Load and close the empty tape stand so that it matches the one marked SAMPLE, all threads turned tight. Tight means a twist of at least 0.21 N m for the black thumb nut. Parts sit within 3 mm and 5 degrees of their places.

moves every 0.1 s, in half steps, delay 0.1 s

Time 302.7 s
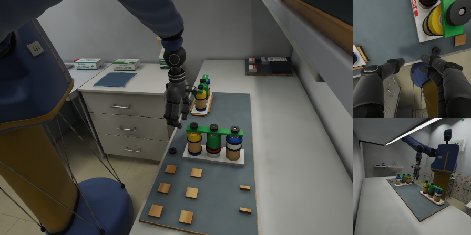C534 R490622418501600500446501416036t500470677i515529678m485529678e469488322

R467540429e468552427
R474540446e473564438
R482538464e482558453
R489534479e490534478
R495518493e498516495
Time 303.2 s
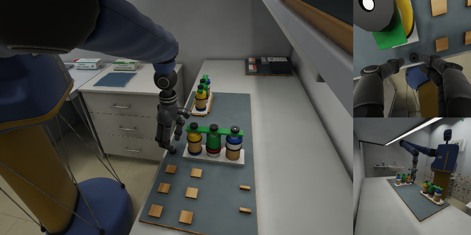C534 R484632403500600500446500416036t500470677i515529678m485529678e463500309

R496504500
hold
hold
R496502506
R496508511501500502500
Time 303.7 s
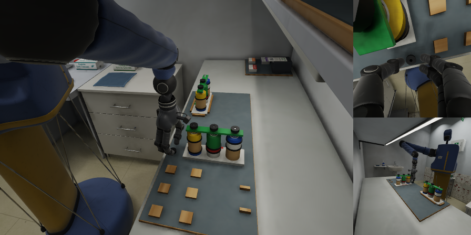C534 R484634401501600500446500416036t500470677i515529678m485529678e462502308

R498516510
R498522505
R496524502
R496522502
R498512501
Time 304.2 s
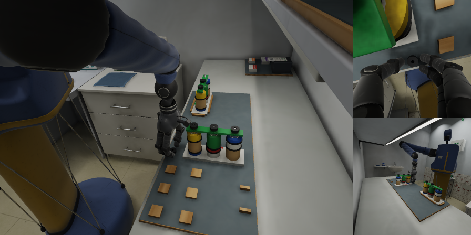C534 R483640403499600500446500416036t500470677i515529678m485529678e464506310

hold
hold
Rt500502501i500497501m500497501
Rt500503501i500496501m500496501
Rt500504500
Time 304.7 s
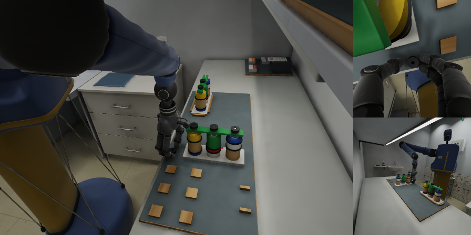C534 R483640403500600501446501416035t500471676i515528678m485528678e464506309

Rt500505500i500494500m500494500
Rt500506499i500493499m500493499
Rm500493499
Rt500506499i500493499m500494499
Rt500506500m500495500
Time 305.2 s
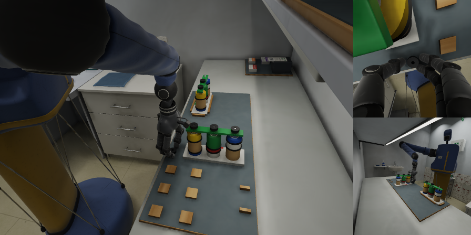C534 R483640403500600500446500416027t500474677i515524678m485521678e464506310

Ri500494500m500495500
R497506497498500501500t500505500i500495500m500495500
Rt500502500i500499500m500499500
Rt500507497i500496498m500496498
Rt500513495i500492497m500493497
Rt500517494i500490496m500490496
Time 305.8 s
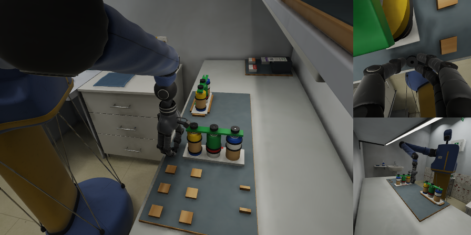C534 R484640403501600501446501416021t500475677i515520678m485517678e464506309

R497502497
R496482500
R497458503
R505430515498492501500t500514495i500490496e498458505
R508416529498482501500e503446516
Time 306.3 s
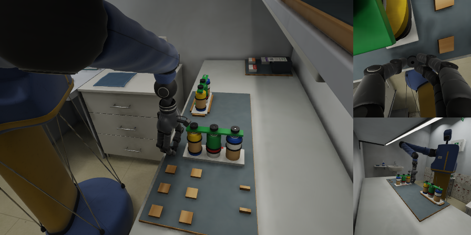C534 R483637403500600500446500416019t500477676i515520678m485517678e463504309

R514416546498472501500e512446532
R518426556498464501500e518454540
R525438568500462500500e524460555
R528450575500462500500e529464566
R529460581501462502500
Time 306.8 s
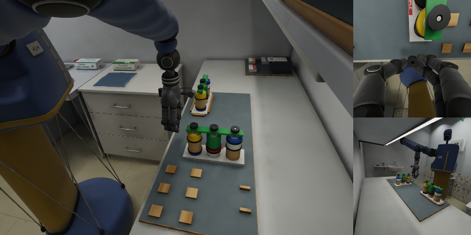C534 R488617415500600500470500405019t500477676i515520677m485517678e467490319

R531466585501462502500
R531472585500462500500
R531476585502462499500
R531476587502462499500e526482578
R531476587502462499500e524478584
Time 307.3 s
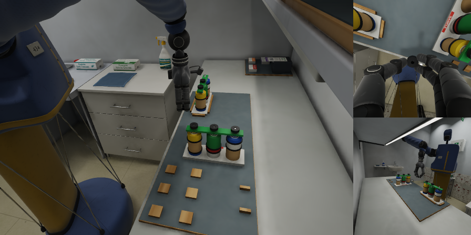C534 R497609437499600500506500400019t500477676i515520677m485517678e476483340

R530476589502462499500
R530478587502462499500
R531478585500462500500
R531476585501462497500
R531476587501462497500
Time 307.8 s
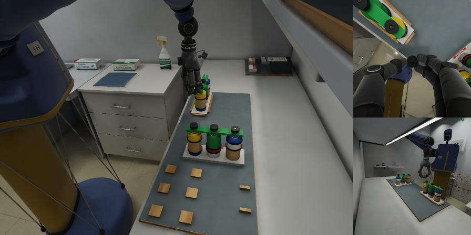C534 R507603462499600499544500410019t500477676i515520677m485517678e482477368

R531476587502462499500
R530476587502462499500e502484589
R530476587502462499500
R531476587499462498500
R531480587501462497500
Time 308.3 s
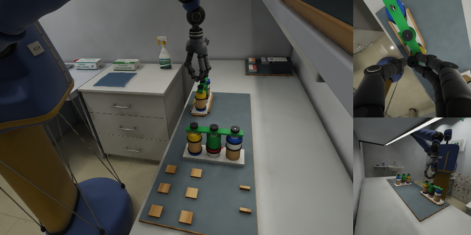C534 R516597486499600500573500432019t500477676i515520677m485517678e482472393

R530486587502462499500
R531494585502462499500
R527508577501464497500
R523522567501470497500
R513532545500482500500
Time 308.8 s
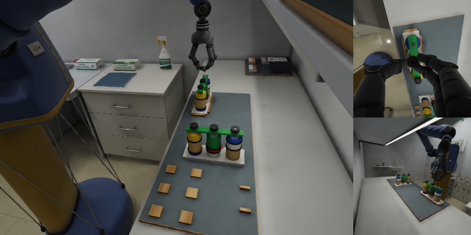C534 R525596507500600500592500460019t500477676i515520677m485517678e481473416

R507534521500492500500
R501520506
R498504501501500497500
hold
hold
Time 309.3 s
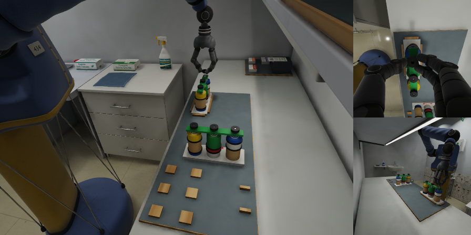C534 R527602512500600500594500466019t500477676i515520677m485517678e481476420

hold
hold
R498508501
R500514500500504500500
R500514500500522500500
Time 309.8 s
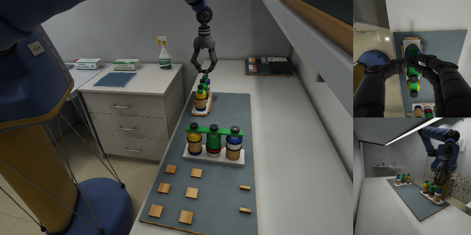C534 R527604512500600500594500466019t500477676i515520677m485517678e481477420

R498506501500540500500
R496504502499548498500
R497506503499552498500
R495502504500552500500
R497500503500548500500
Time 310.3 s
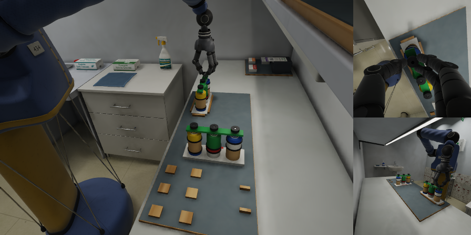C534 R527606512500600500574500432019t500477676i515520677m485517678e483483418

R496500502500528500500m500489496
R496498502499510498500
hold
hold
R498502501t500515495i500488496m500488495
